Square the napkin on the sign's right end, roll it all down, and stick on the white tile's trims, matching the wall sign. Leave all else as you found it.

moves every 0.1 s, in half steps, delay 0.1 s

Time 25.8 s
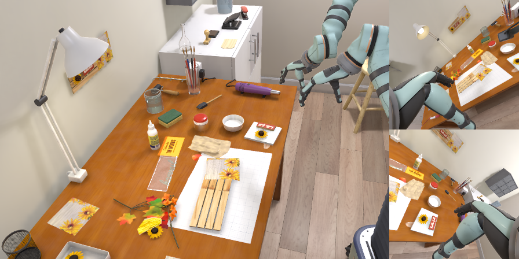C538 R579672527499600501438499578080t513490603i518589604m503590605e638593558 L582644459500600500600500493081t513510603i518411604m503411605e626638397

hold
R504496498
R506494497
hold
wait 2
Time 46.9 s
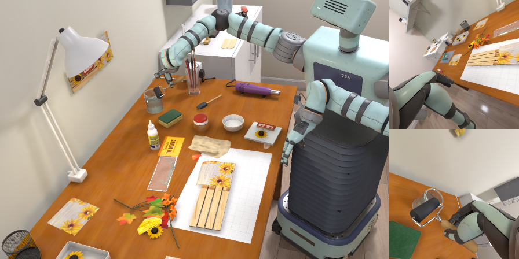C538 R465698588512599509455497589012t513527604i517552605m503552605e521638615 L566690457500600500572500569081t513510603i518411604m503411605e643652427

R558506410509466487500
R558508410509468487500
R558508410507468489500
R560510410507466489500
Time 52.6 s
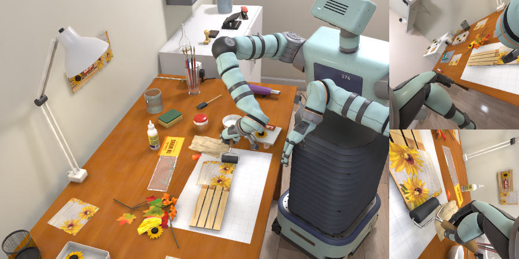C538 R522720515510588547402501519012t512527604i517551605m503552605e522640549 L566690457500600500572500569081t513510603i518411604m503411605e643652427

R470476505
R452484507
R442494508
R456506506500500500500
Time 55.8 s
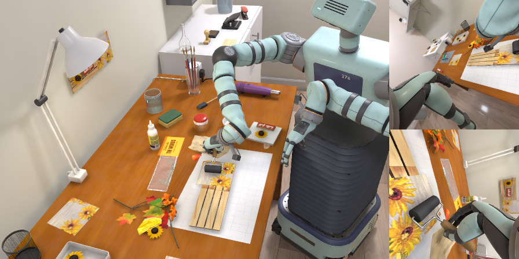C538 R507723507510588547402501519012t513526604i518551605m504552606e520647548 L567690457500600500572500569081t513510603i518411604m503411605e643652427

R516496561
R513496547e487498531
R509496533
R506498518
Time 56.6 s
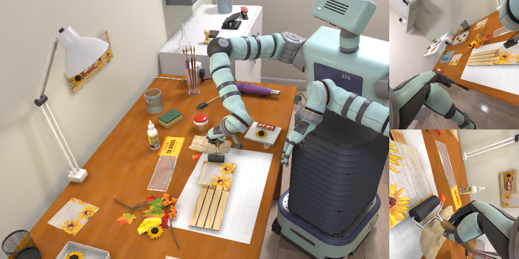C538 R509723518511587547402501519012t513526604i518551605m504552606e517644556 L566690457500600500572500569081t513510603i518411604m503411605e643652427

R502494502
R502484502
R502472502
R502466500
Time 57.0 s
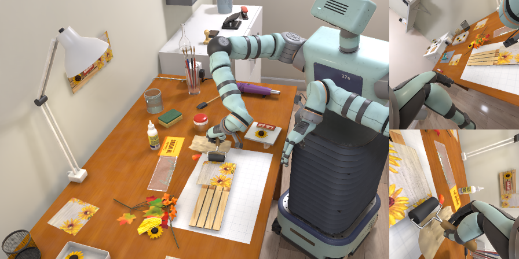C538 R509720518510587547402501519012t513526604i518551605m504552606e518642557 L566690457500600500572500569081t513510603i518411604m503411605e643652427

R502468500t503520493
R502480502
hold
hold
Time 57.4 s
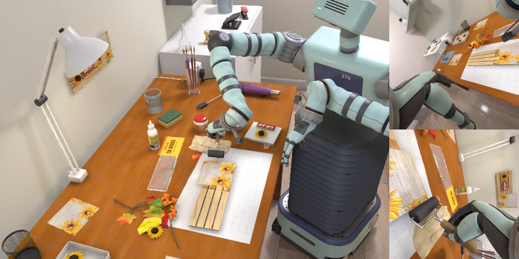C538 R509716518511587547402501519012t514526604i518551605m504552605e518639557 L567690457500600500572500569081t513510603i518411604m503411605e643652427

hold
R493492511498504500500
R484486526496508500500
R472478547494516503500
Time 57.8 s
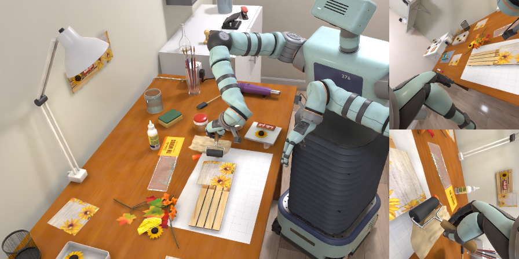C538 R507715520512588546403502522012t514526605i518551605m504552605e517639560 L566690457500600500572500569081t513510603i518411604m503411605e643652427

R458470566492522505500
R449464579490526505500
R444464586488530505500e491494593
R442466588489532507500
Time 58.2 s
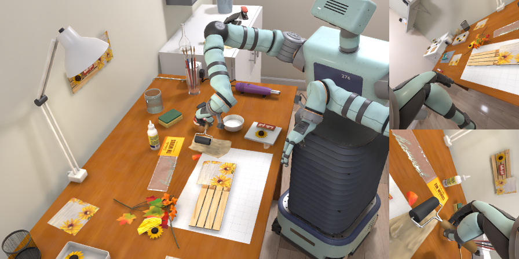C538 R497709536517592536409501541012t514526605i518551605m504551605e515635579 L566690457500600500572500569081t513510603i518411604m503411605e643652427

R442468590491532507500
R444470590491532509500
R444472590491532509500
R445476592493532511500
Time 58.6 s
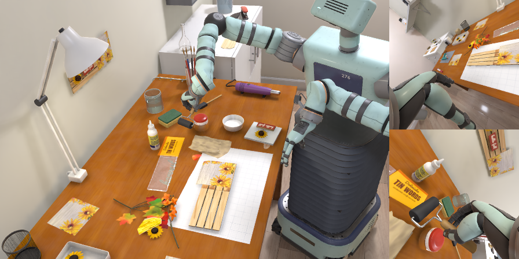C538 R483703555520595524422501562012t514526605i518551605m504551605e517635598 L566690457500600500572500569081t513510603i518411604m503411605e643652427

R445480592493532513500
R446482590491532513500
R448482589491534511500
R448482589493534513500
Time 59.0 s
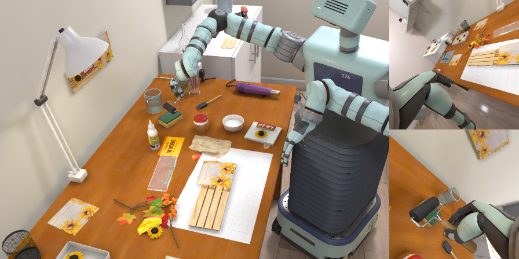C538 R471700575516598512440500580012t514526605i518551605m504551605e520637611 L566690457500600500572500569081t513510603i518411604m503411605e643652427

R448482587493532513500
R454484585493532513500
R462488584495534515500
R470494581497534514500
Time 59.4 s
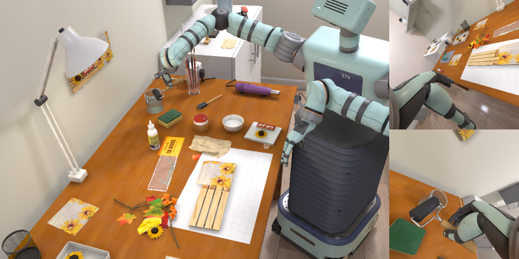C538 R459698594509599504462500593012t514526605i518551605m504551605e522639617 L566690457500600500572500569081t513510603i518411604m503411605e643652427

R475498575497532514500
R483502572498532516500
R489504571498534516500
R495508569499534514500
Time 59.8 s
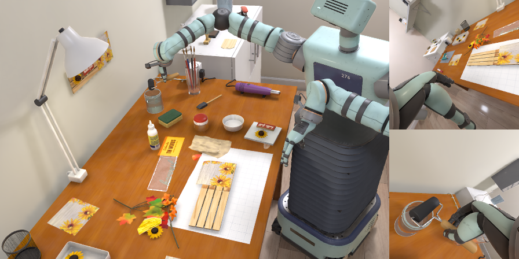C538 R454699611499600500487500599012t514526605i518551605m504551605e524640621 L566690457500600500572500569081t513510603i518411604m503411605e643652427

R500510566501532514500
R502514564502534516500
R502518564500534516500
R502526562499532514500
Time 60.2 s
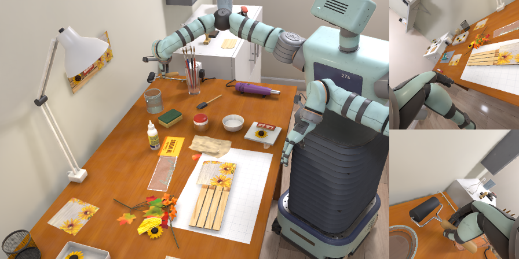C538 R453703625488599501513500599012t514526605i518551605m504551605e525642623 L566690457500600500572500569081t513510603i518411604m503411605e643652427

R502536560501532514500
R501556554503532514500
R498574546503528512500
R497584534503522510500
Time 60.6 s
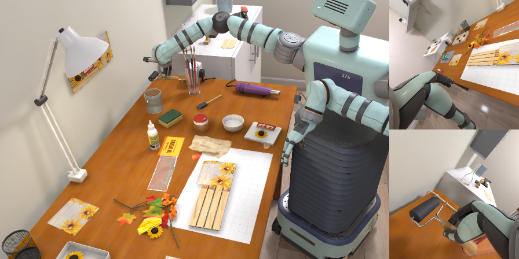C538 R452717638480598506536501593012t514526605i518551605m504551605e522646620 L566690457500600500572500569081t513510603i518411604m503411605e643652427

R498582524503516508500e467542453
R501568512501510506500e474538460
R502546504e484536477
R504530502e490526485
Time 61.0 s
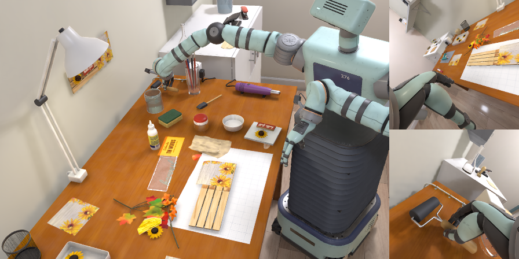C538 R451733641477597509543502590012t514526605i518551605m504551605e517654614 L566690457500600500572500569081t513510603i518411604m503411605e643652427

R506516499500500500500t501515495i499490497m500495498e493518487
R506506499t500505499i499497499m500498500
Rt500499500i500501500m500501500
Rt500499500i500501500
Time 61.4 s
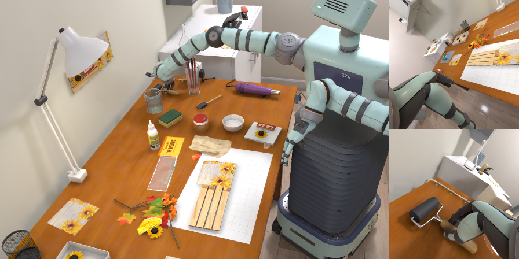C538 R451736641477597509543502590014t514525605i518552605m504552606e516656612 L567690457500600500572500569081t513510603i518411604m503411605e643652427

Rt500499500i500502500m500502500
Rt500498500i500502500m500503500
R502496500t500495500i500506500m500507500
Rt499492500i500509500m500512500
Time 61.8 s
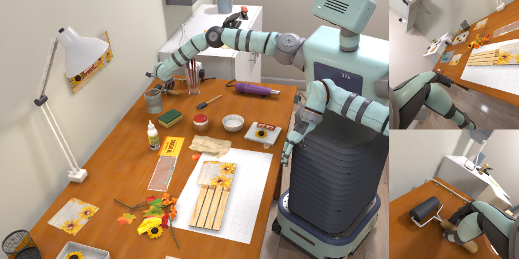C538 R451736641477597509543502590020t514522605i518555605m504555605e516656612 L566690457500600500572500569081t513510603i518411604m503411605e643652427

Rm500512500
Rm499510500
hold
hold
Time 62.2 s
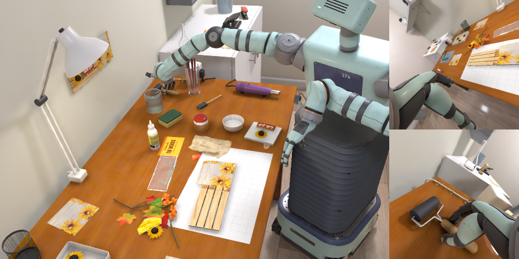C538 R451736641477597509543502590036t513516605i518562605m503566605e516656612 L566690457500600500572500569081t513510603i518411604m503411605e643652427

Rm500501500
hold
Rm500499500
Rm500498500
hold
Rm500497501
hold
R504494498m500497501
hold
R504496498
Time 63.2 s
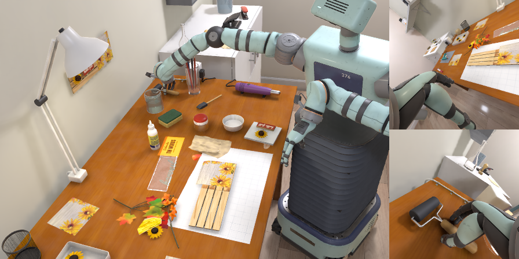C538 R451736641477597509543502590035t513515605i518563605m503563606e516656612 L566690457500600500572500569081t513510603i518411604m503411605e643652427

hold
Rm500500499
R504496500
R504488500 L502498504500502500500
R504476500 L503500512500504500500
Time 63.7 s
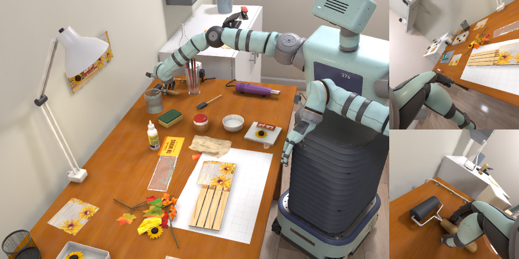C538 R451735641477597509543502590034t513515605i518563605m503562605e517655613 L566690457501600500573500569081t513510603i518411604m503411605e643652427

R504454498500496500500e510482519 L503502528500510500500
R505426493500490500500 L503506548500516500500
R509408485500482498500 L500510564500522502500
R512402475500474496500 L499514576500528502500
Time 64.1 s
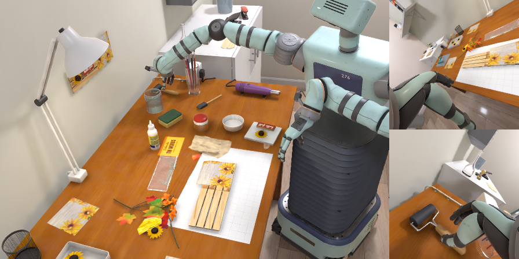C538 R452721639477597507536501593034t513515605i518563605m503562605e522648620 L566692467500600500580500560081t513510603i518411604m503411605e639653429

R513412465499468494500 L500518582502530500500
R514432456499466492500 L500520584502530500500
R517452452501464490500 L500524584500530500500
R519468450501464490500 L500524582500530500500e454536525
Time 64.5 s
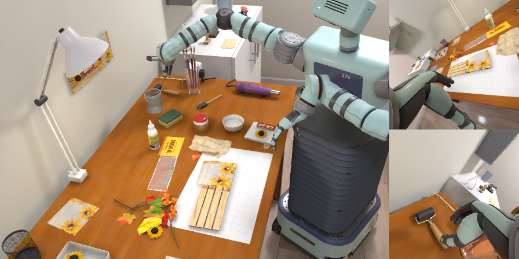C538 R455707630481598502512500599034t513515605i518563605m503562605e529643629 L565697485500600499592500540081t513510603i518411604m503411605e629657433

R521476446501464490500 L500524580502530500500
R521482444501464490500 L500526580502530500500
R523486444501466490500 L502528580500530502500
R525488443501466490500 L500528580500530502500
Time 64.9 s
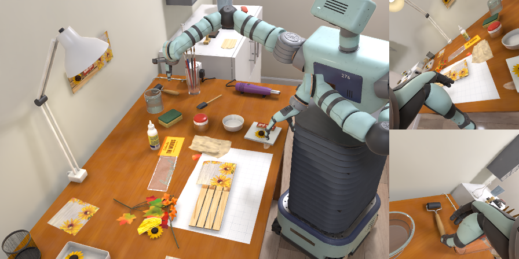C538 R459703618489599500485499599034t513515605i518563605m503562605e531642632 L564703503500600499598500518081t513510603i518411604m503411605e619664440

R526490441501464490500 L500530580502530500500
R526490441501464490500 L500532578502530500500
R530492439503466490500 L500532578502530502500
R534492436505466489500 L502532578500530502500
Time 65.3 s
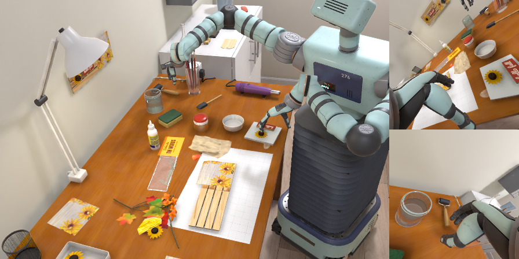C538 R465702605496600500459499591034t513515605i518563605m503562605e532641632 L563711521500600500600500496081t513510603i518411604m503411605e610673449

R540492434505466489500 L501534576500530500500e474550547
R544494433505466489500 L499536576502530500500
R548496431507466489500t499495499i499506500m500506500 L501538576502530500500
R549496429507466489500t499489499i499511500m500511500 L501538576502530502500
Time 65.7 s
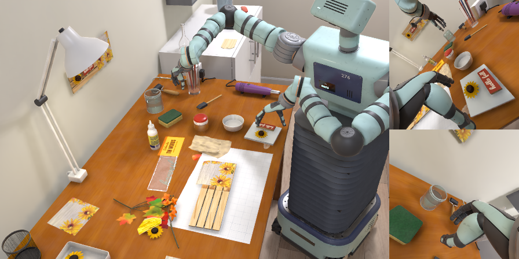C538 R474702590503600505436498577036t513515605i518564605m503564605e531641630 L563719538501600500596499473081t513510603i518411604m503411605e605682460

R551496429507466489500t500485500i500516500m500516500 L501536570500528502500
R554496432509468489500t500482500i500517500m500518500 L500532560500526502500
R545496441507474491500t500483499i500516499m500517500 L500526546502520500500
R532496459505482493500 L501516528502512500500
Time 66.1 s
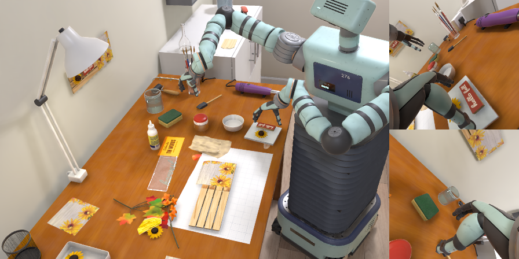C538 R485702576508599513420499560077t513495605i518585605m503584605e527640625 L562727551500600500589499455081t513510603i518411604m503411605e602688469

R520496476502490496500 L502506516
R509496491500496498500 L503500506
hold
hold
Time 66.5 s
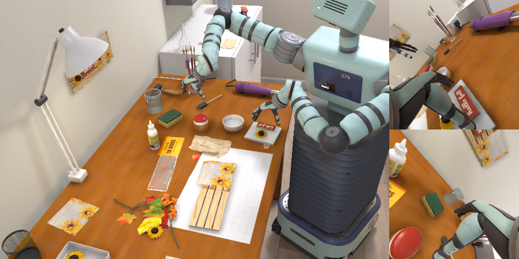C538 R487702573509599514417500556080t512490603i518589604m503589605e526640623 L562728553500600500588500453081t513510603i518411604m503411605e602689470

L502496500500502500500
hold
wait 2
L504498500
L504500500
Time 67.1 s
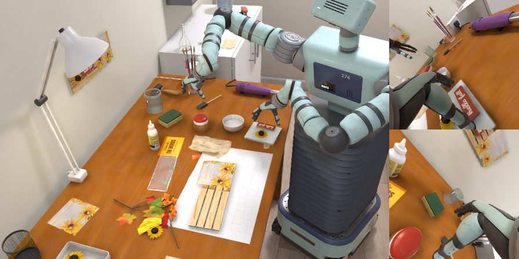C538 R487702573510599514417500556080t512490603i518589604m503589605e526640623 L562728553500600500588500452081t513510603i518411604m503411605e602689470

L500510500
L498520500500498502500
L500524500
L502522500
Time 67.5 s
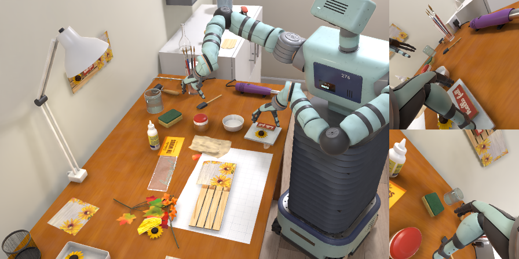C538 R487702573510599514417500556080t512490603i518589604m503589605e526640623 L561732553500600500588500453081t513510603i518411604m503411605e603692471

L502512500
L502502500500500500500
hold
Lt500498501i500502501m500503500
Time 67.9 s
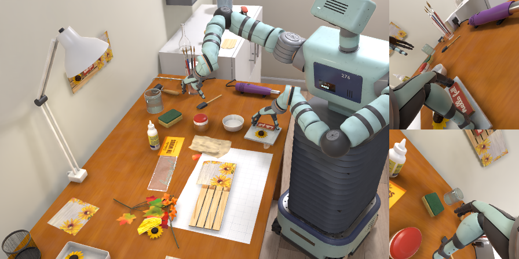C538 R487702573510599514417500556080t512490603i518589604m503589605e526640623 L561734553500600500588500453081t513510603i518411604m503410605e603693471

Lt500492501i500508501m500509500
Lt500496501i500505501m500501500
Lt500493502i500504501m500505501
L504496500t500491502i500505501m500505501
L502486500
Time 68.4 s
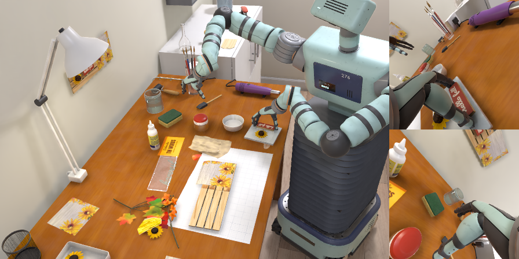C538 R487702573510599514417500556080t512490603i518589604m503589605e526640623 L561734553500600500588500453075t513504605i518417606m503415605e603693471

L502476500
L502470502i500505501
L502470502
L504482500
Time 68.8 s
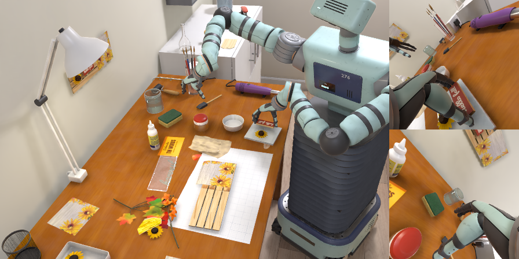C538 R487702573510599514417500556080t512490603i518589604m503589605e526640623 L561729554500600500588500453073t513503605i518417606m503417606e602690471

hold
L502496500
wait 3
L504496500
L504494500
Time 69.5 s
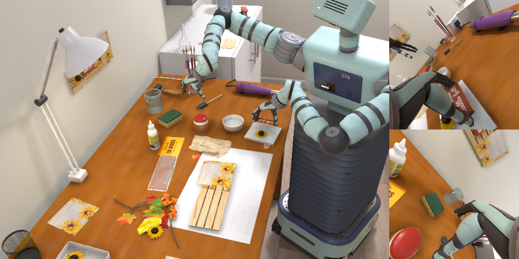C538 R487702573510599514417500556080t512490603i518589604m503589605e526640623 L561728553500600500588500453073t513503605i518417606m503417606e602689471

hold
hold
hold
L501492490500502500500
L498484476500506500500
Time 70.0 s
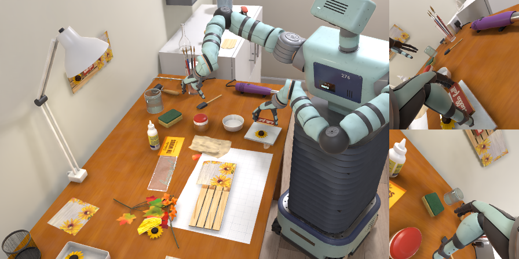C538 R487702573510599514417500556080t512490603i518589604m503589605e526640623 L561728553500600500588500453073t513503605i518417606m503417606e602689470

L494474456500514500500
L490466437500520500500
L486466419500524500500
L485470409500528500500
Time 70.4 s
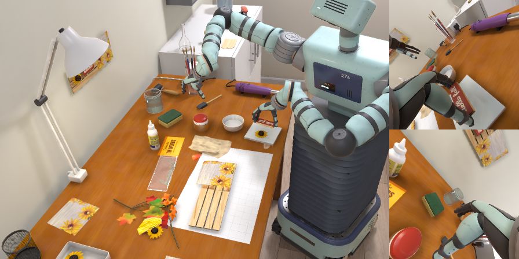C538 R487702573510599514417500556080t512490603i518589604m503589605e526640623 L559722542500600500582500443073t513503605i518417606m503417606e607684458

L483478403500530500500
L482484399500530500500
L482490399500530500500
L482494401500530500500e539506466
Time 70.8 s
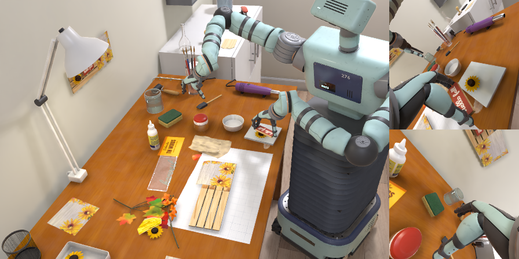C538 R487702573510599514417500556080t512490603i518589604m503589605e526640624 L555719520500600500567500426073t513503605i518417606m503417606e617682444

L482496401498532500500
L482496401498532500500
L482494401498530500500
L482494401500530500500
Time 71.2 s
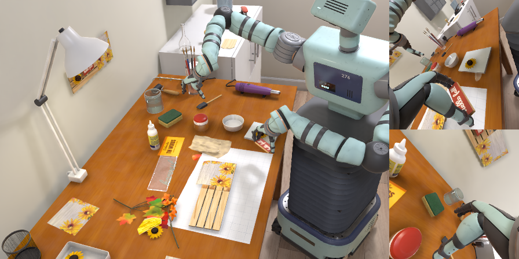C538 R487702573510599514417500556080t512490603i518589604m503589605e526640624 L551718498500600500548500412073t513503605i518417606m503417606e623682440

L482494401500532500500
L483496403498532502500
L483494411498528502500
L486494423498524500500
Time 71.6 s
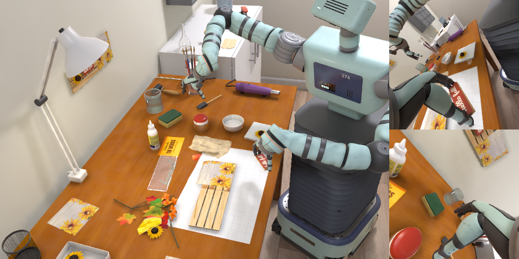C538 R487702573510599514417500556080t512490603i518589604m503589605e526640624 L547718476500600501527501404073t513503605i518417606m503417606e621680441

L490494443498516500500
L497496466498510500500
L500498484
L502498496
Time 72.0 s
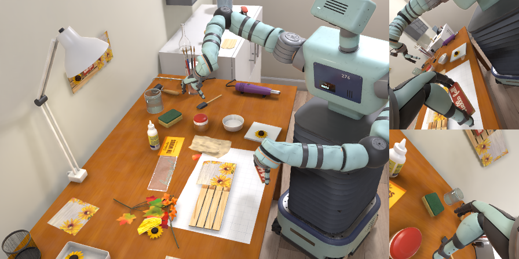C538 R487702573510599514417500556080t512490603i518589604m503589605e526640624 L545717465500600501516501401073t513503605i518417606m503417606e618678442

L502496502498500500500
hold
hold
hold
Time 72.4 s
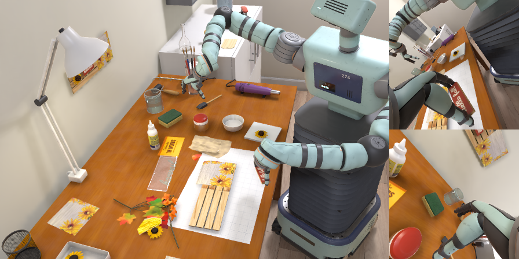C538 R487702573510599514417500556080t512490603i518589604m503589605e526640624 L545717465500600500516500401073t513503605i518417606m503417606e618677443

B502502497
B509508488
B518517475
B527526463
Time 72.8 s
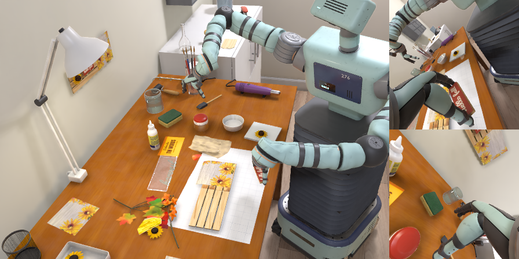C538 R488701575510599513419500559080t512490603i518589604m503589605e528640623 L541716465500600500512500401073t513503605i518417606m503417606e613677439

B535533453
B541538445
L502498500 B544540440
B546541438
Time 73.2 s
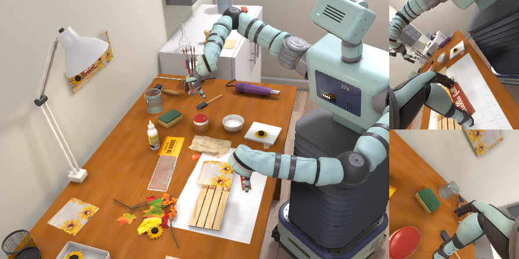C538 R490701576512599512430500571080t512490603i518589604m503589605e537640618 L525717459500600500496500400073t513503605i518417606m503417606e592678422

B545540440
B542538444
B537534450
B530528459
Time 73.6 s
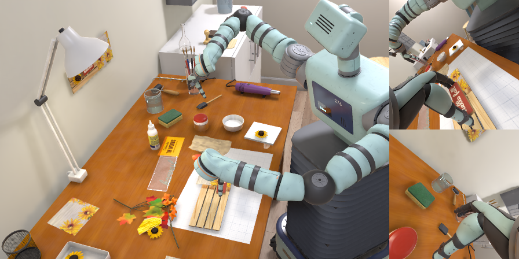C538 R492702578514599510443500582080t512490603i518589604m503589605e547640611 L506717456500600500479500402073t513503605i518417606m503417606e566677409

B521520471
B512511484
hold
hold
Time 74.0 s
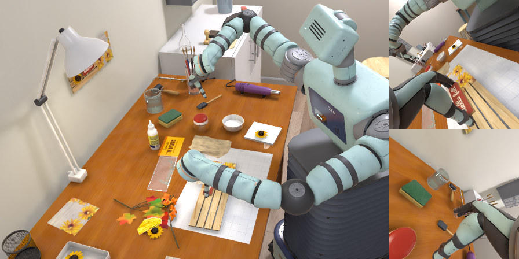C538 R493701578515599509448500585080t512490603i518589604m503589605e550640609 L500717456500600500473500404073t513503605i518417606m503417606e557677405

Li499506501
hold
hold
hold
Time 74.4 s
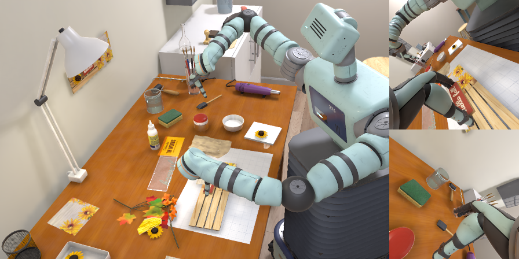C538 R493702579515599509448500585080t512490603i518589604m503589605e549640608 L500717457500600500473500404073t513503605i517418606m503417606e557678406

hold
hold
hold
hold
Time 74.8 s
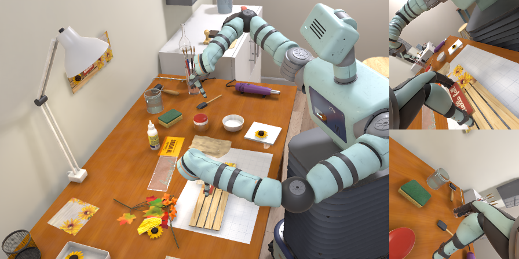C538 R493701579515599509448500585080t512490603i518589604m503589605e549640609 L500717457500600500473500404073t513503605i517418606m503417606e557678405

L504508498
L504520498
L504536500
L504550500
